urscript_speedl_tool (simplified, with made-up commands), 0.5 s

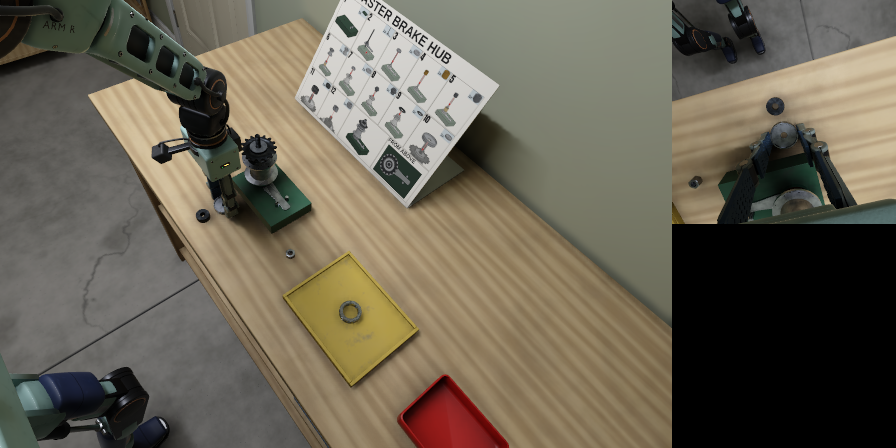R -173 698 498, -1 100 0, -62 0 79, 44. Base. Camera 1573, 7 84 54, 100 -8 0

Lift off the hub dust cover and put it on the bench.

speedl(in_tool([0.000, 0.000, 0.000, 0.00, 0.00, 0.00]), a=5)
rq_move(145)
set_base([0.000, 0.000, 0.000])
